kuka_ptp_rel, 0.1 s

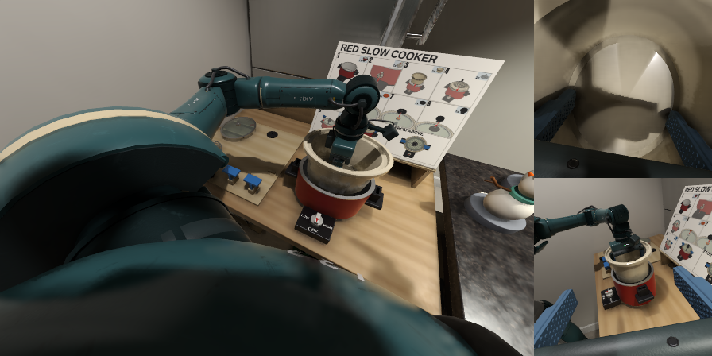R joints 59 27 -13 69 -64 103 -57, 522 -168 341, -17 97 -18, 99 17 0, 110. L joints 81 49 -79 105 -94 91 -13, 459 204 137, 3 -6 -100, -93 -38 0, 103. Torso joints 457. Base. Head 50 49. Camera 80 61 503, 42 51 -75, 77 -64 0

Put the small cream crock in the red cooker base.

R: PTP_REL {A1 -0.01, A2 -0.01, A3 -0.01, A4 0.08, A5 -0.01, A6 -0.04, A7 0.05}
L: PTP_REL {A1 -1.37, A2 0.00, A3 -0.63, A4 -0.18, A5 -1.27, A6 -1.42, A7 -0.17}
L: GRIP(110.0)
